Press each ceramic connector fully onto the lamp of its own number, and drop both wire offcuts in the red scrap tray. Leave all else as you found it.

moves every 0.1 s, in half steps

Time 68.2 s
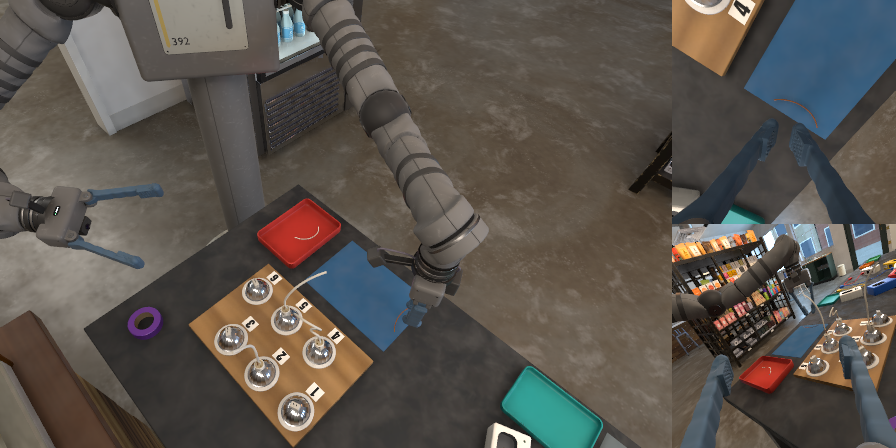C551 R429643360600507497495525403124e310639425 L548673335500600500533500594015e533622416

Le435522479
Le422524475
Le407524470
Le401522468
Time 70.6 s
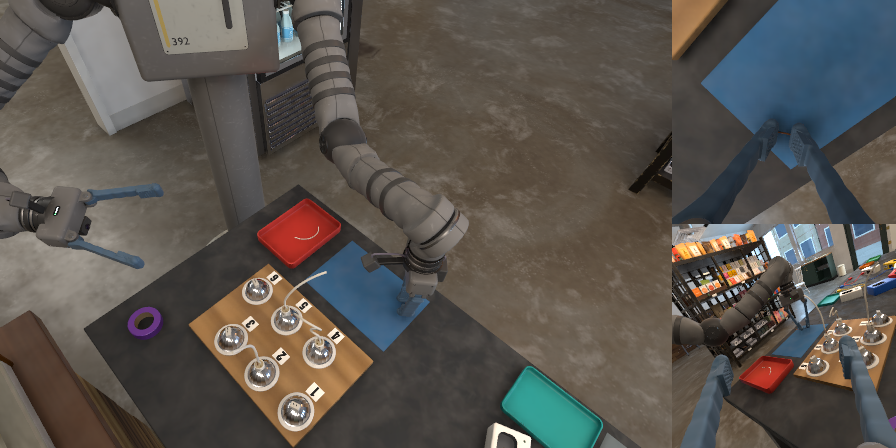C551 R429643360600507497495525403124e310639425 L548686347500600499506501600014e514642420

L531506546503468499500
L529506545503472499500
L527506540503480499500
L520506534
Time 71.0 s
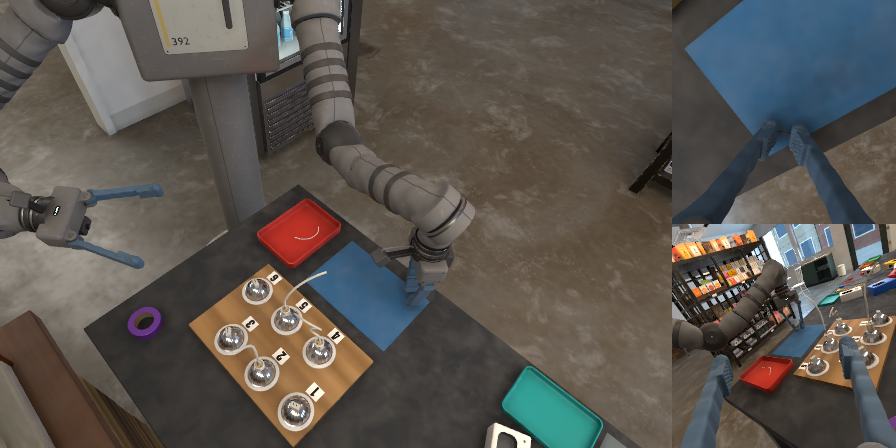C551 R429643360600507497495525403124e310639425 L552686353500600499492501600014e512646422

L515504524
L510502514
L506492508
L503480503
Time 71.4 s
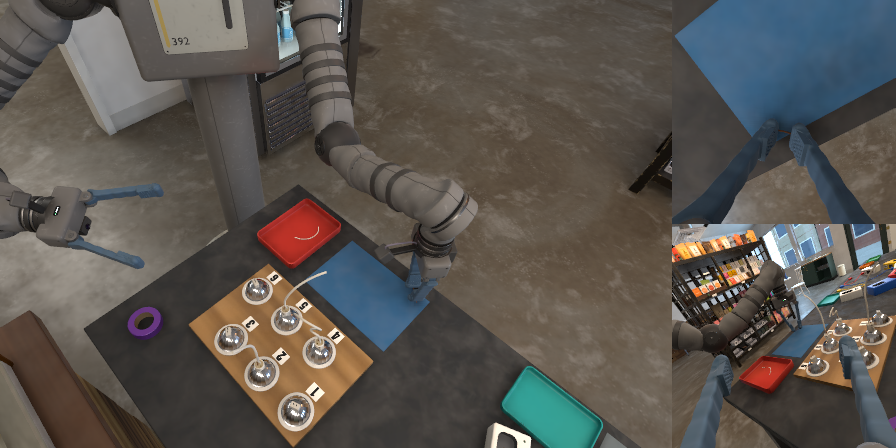C551 R429643360600507497495525403124e310639425 L553686355500600500490500600015e511647423

L503468509492494499500
L503462518479484500500
L507470536461470498500
L508484553442458498500
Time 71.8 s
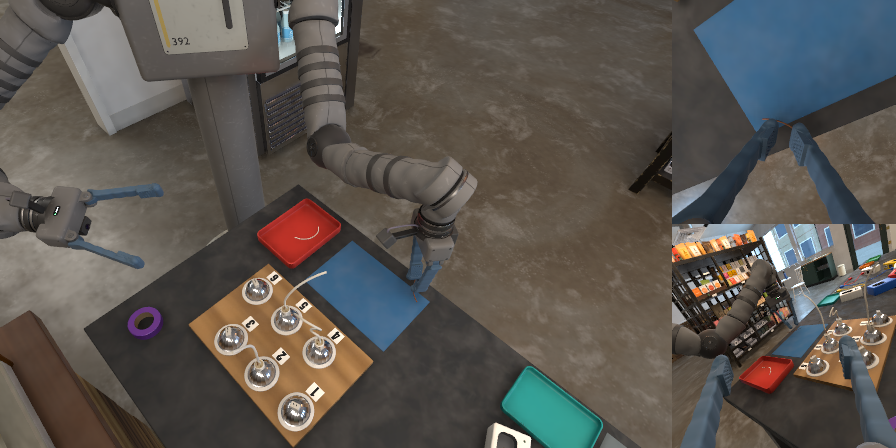C551 R429643360600507497495525403124e310639425 L554681358501599487481513597015e506649424

L512494567432450497500
L514498574425446497500
L514496568430448496500e471612674
L512494559438456497500e477590667
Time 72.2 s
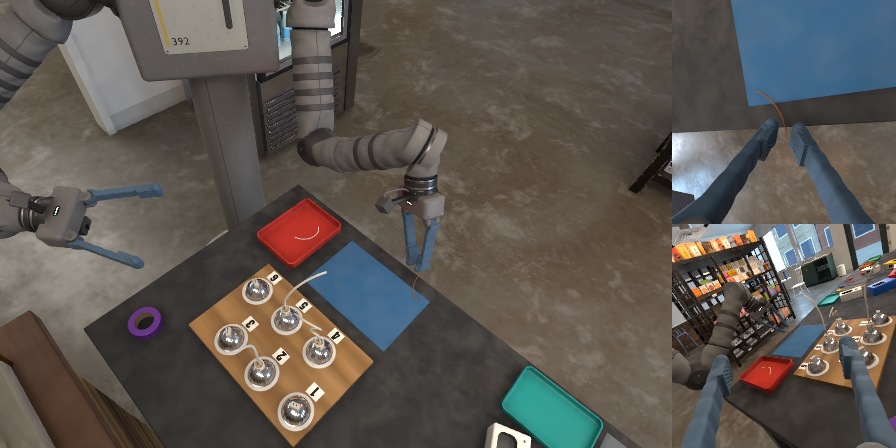C551 R429643360600507497495525403124e310639425 L556681368512587453457547577015e499668445

L509494545453468497500
L507494532465478497500
hold
L501498509490492499500
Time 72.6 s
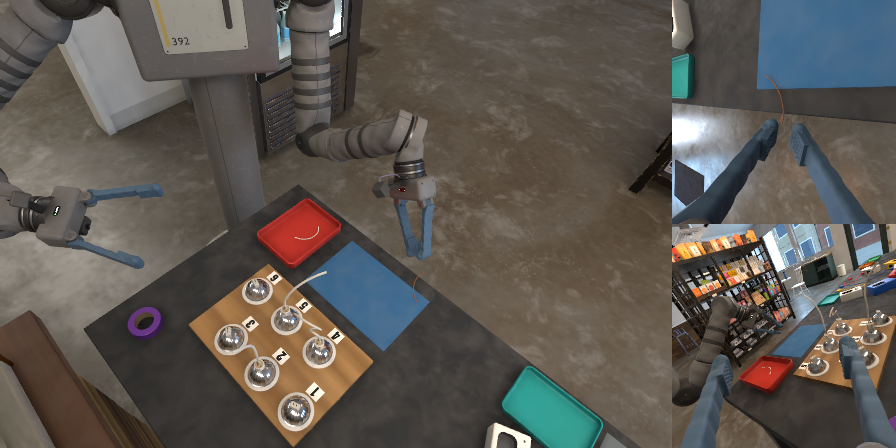C551 R429643360600507497495525403124e310639425 L557680373520577440450561562015e496676462

hold
hold
hold
hold
L503506497
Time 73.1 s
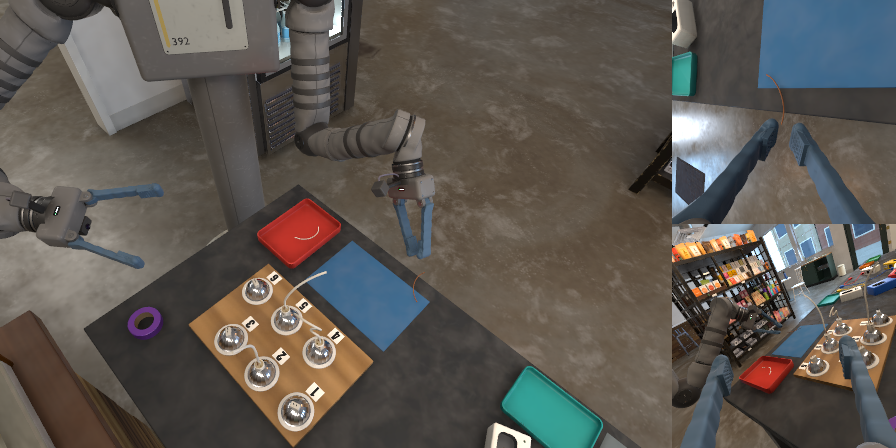C551 R429643360600507497495525403124e310639425 L557680374520577439449561560015e496676464

L507514492
L514528482
L519538475
L522544471
